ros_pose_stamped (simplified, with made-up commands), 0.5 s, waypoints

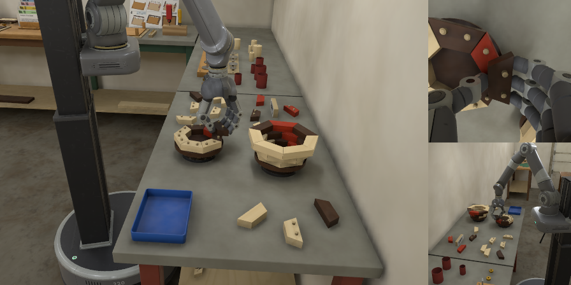R 404 -336 96, 6 -1 -100, 99 15 5, 27, tips 0 -26 175, 30 24 178, 0 24 178, -30 25 178. Base. Camera 153 -1326 610, 20 85 -49, 98 -22 3
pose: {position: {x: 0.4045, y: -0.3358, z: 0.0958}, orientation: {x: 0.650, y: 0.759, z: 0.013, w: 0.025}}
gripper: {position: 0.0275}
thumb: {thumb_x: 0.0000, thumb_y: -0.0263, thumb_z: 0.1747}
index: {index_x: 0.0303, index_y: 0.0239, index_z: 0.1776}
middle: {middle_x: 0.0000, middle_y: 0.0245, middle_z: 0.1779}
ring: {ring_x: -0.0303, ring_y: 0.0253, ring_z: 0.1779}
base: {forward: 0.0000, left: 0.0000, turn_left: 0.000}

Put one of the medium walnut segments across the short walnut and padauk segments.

pose: {position: {x: 0.4053, y: -0.3356, z: 0.1003}, orientation: {x: 0.648, y: 0.761, z: 0.017, w: 0.026}}
gripper: {position: 0.0343}
thumb: {thumb_x: 0.0000, thumb_y: -0.0305, thumb_z: 0.1753}
index: {index_x: 0.0303, index_y: 0.0281, index_z: 0.1779}
middle: {middle_x: 0.0000, middle_y: 0.0287, middle_z: 0.1783}
ring: {ring_x: -0.0303, ring_y: 0.0295, ring_z: 0.1783}
